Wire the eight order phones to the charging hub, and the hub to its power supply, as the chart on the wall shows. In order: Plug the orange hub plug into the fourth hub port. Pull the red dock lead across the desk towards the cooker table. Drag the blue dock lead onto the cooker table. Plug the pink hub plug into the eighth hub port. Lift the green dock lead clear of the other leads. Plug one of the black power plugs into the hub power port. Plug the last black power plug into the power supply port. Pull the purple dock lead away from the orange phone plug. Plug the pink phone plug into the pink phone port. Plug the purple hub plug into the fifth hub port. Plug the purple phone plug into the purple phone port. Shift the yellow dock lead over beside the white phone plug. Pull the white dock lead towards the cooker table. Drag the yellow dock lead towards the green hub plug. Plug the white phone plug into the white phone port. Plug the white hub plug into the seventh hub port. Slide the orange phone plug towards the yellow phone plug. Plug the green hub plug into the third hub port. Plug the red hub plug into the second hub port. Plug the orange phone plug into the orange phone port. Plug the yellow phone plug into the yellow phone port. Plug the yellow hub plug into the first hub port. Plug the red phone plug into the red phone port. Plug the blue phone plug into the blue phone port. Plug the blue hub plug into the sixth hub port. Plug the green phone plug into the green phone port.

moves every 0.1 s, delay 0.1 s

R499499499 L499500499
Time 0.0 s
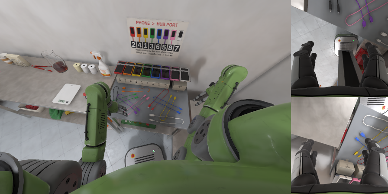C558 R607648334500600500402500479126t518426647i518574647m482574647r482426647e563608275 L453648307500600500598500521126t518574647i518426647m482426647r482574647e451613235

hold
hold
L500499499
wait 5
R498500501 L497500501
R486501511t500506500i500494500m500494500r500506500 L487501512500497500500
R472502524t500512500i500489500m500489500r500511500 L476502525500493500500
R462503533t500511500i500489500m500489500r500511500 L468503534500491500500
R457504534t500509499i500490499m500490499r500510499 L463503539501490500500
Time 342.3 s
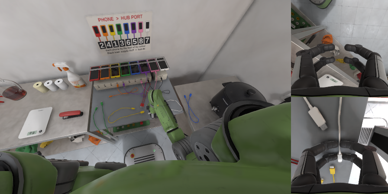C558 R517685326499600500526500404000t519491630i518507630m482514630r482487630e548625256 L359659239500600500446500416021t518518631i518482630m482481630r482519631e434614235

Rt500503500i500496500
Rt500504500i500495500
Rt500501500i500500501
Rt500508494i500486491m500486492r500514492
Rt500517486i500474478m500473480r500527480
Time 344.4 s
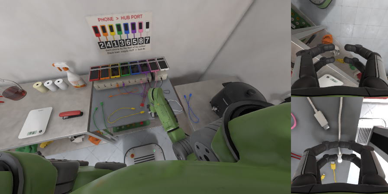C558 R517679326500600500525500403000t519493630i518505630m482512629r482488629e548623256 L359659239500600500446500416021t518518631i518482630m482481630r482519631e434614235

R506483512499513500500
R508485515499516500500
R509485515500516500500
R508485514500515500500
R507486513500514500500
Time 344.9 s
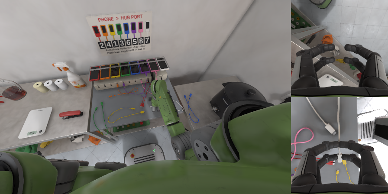C558 R521671333500600499501499400000t519493630i518505629m482512629r482488629e546620261 L359659239500600500446500416021t518518631i518482630m482481630r482519631e434614235

R505492508500509499500
hold
hold
hold
R496510493500495501500
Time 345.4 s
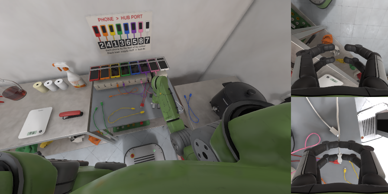C558 R522668336500600499490499401000t519493630i518504629m482512629r482488629e545619265 L359659239500600500446500416021t518518631i518482630m482481630r482519631e434614235

R491522488500490501500
R490528484500487500500
R490528485501487500500
R493524488501490500500
R496519493500494501500
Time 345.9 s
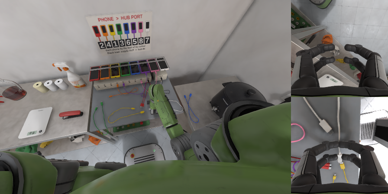C558 R517680330500600499509499400000t519493630i518505629m482512629r482488629e546623260 L359659239500600500446500416021t518518631i518482630m482481630r482519631e434614235

R498514497
R500511499
R501508499
R501506499
R501506499500500500500
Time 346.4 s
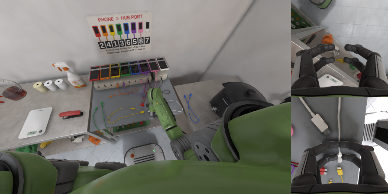C558 R516686329500600500512500401000t519493630i518505629m482512629r482488629e547626259 L359659239500600500446500416021t518518631i518482630m482481630r482519631e434614235

hold
hold
R501504499i500469470m500468472
R502503499t499515487i500477480m500474481r500526481
R502502498t499501496i500496494m500491494r500509494
R501501498t500490501i500512501m500505501r500495501
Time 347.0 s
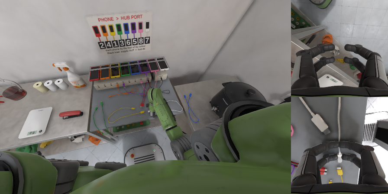C558 R516686329500600500512500401000t519493630i518505629m482512629r482488629e547626259 L359659239500600500446500416021t518518631i518482630m482481630r482519631e434614235

R501500499t500488502i500515501m500507501r500493501
R501498499500499500500t500489503i500514503m500508502r500492502
R501499499500499498500t500493502i500506502m500506502r500493502e499496501
R501501500500500497500t500495501i500501501m500502501r500498501e499496502
R501501500500500497500
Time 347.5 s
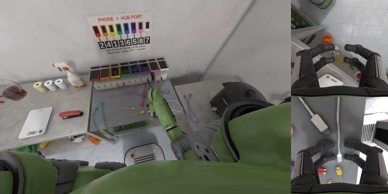C558 R517686329501600500513500401022t518481631i518519631m482519631r482481630e547626258 L359659239500600500446500416021t518518631i518482630m482481630r482519631e434614235

Rt500500499m500499500
Rt500502499
Rt500505499i500497499m500497500r500502500
Rt500506500i500494499m500495500r500505500
hold
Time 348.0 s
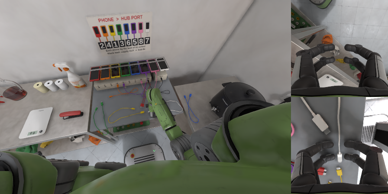C558 R517686329504600500513500401021t518481630i518518631m482518630r482481630e546626259 L359660239500600500446500416021t518518631i518482630m482481630r482519631e434614235

Rt500503500i500495500m500495500r500504500
Rt500503500i500496500m500496500r500504500
Rt500503500i500496500m500496500r500504500
Rt500503500i500495500m500501500r500499500
Rt500504500i500495500m500501500r500499500
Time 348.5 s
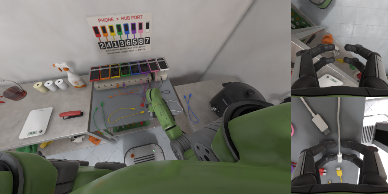C558 R517686329504600500513499401008t518487630i518510630m482513630r482487630e546626259 L359660239500600500446500416021t518518631i518482630m482481630r482519631e434614235

Rt500504500i500495500
Rt500504500r500499501
Rt500504500i500495500
Rt500504500i500495500
Rt500505500
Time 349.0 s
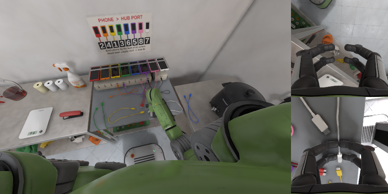C558 R517686329504600500513499401000t518492631i518505631m482513630r482486630e546626259 L359660239500600500446500416021t518518631i518482630m482481630r482519631e434614235

Rt500509493i500485490m500486493r500514493
Rt500518484i500473476m500474481r500527481
Rt500525476i500466462m500467470r500533470
Ri500466464m500467471r500533471
hold
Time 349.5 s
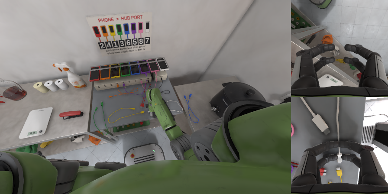C558 R517686329504600500513499401000t518493631i518504631m482511629r482488630e546626259 L359660239500600500446500416021t518518631i518482630m482481630r482519631e434614235

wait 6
R501502499
hold
Ri500466465
hold
hold
R501491500500500502500
R502481501500501503500
R504473505500501503500m500467471
R508471508499503502500r500534470
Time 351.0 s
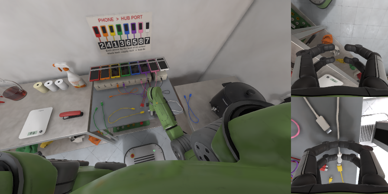C558 R517681329501600500512500401000t518493632i518504631m482511630r482488630e546625259 L359660239500600500446500416021t518518631i518482630m482481630r482519631e434614235

R516471518499513501500t500525476
R524474527500524500500i500466464
R529476532500528500500m500466470
R530476533500527500500
R529477535500527500500
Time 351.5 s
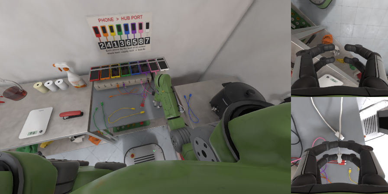C558 R528667342499600500478499402000t519493632i518504631m482511630r482488630e545620267 L359660239500600500446500416021t518518631i518482630m482481630r482519631e434614235

R526478537500527499500
R523481539500528499500
R520483542501528500500
R518485544501528500500i500467465
R516486545501529499500
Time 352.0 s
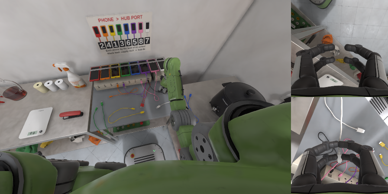C558 R540656363499600499433499426000t519493632i518503630m482511630r482488630e546614287 L359660239500600500446500416021t518518631i518482630m482481630r482519631e434614235

R515487545501528499500t500525476
R514487545501528500500
R513491545501528500500
R510497544502526500500t499525477
R505506538502516500500
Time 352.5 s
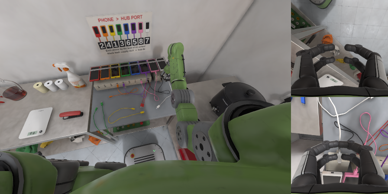C558 R548651388499600498405499470000t519493631i518503630m482511630r482488630e548606311 L359659238500600500446500416021t518518631i518482630m482481630r482519631e434614234

R500512529
R498510515
R499504504
hold
hold
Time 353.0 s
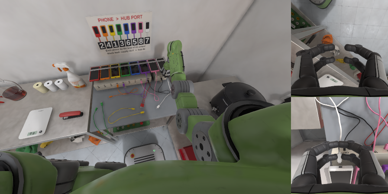C558 R548654398499600499402499479000t518493631i518503631m482511630r482488630e549602322 L359659238500600500446500416021t518518631i518482630m482481630r482519631e434614234

R500500499501500500500
hold
R499500502
R498499506
R497499508
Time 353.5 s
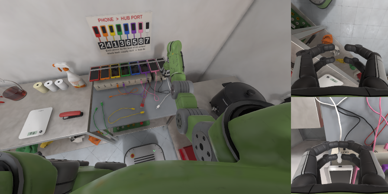C558 R548655399499600500402499479000t518493631i518503631m482511630r482488630e548602322 L359659238500600500446500416021t518518631i518482630m482481630r482519631e434614234

R498499507
R499499504
hold
hold
hold
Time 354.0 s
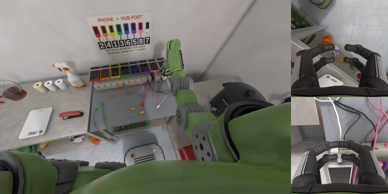C558 R547655402499600500402499479000t518493631i518503631m482511630r482488630e548599325 L359659238500600500446500416021t518518631i518482630m482481630r482519631e434614234

hold
hold
hold
R501499498
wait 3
R499499501
R499500503
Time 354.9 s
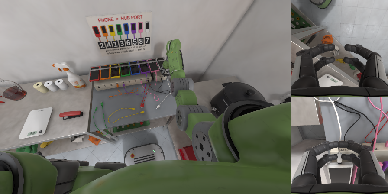C558 R547654402499600500402499479000t518493631i518503631m482511630r482488630e548600325 L359659238500600500446500416021t518518631i518482630m482481630r482519631e434614234

R499500504
R499499505
hold
hold
hold
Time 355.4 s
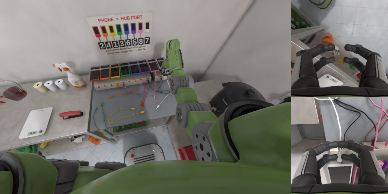C558 R546655404499600500402499479000t518493631i518503631m482511630r482488630e548598328 L359659239500600500446500416021t518518631i518482630m482481630r482519631e434614235

R499499504
R499498505
hold
hold
hold
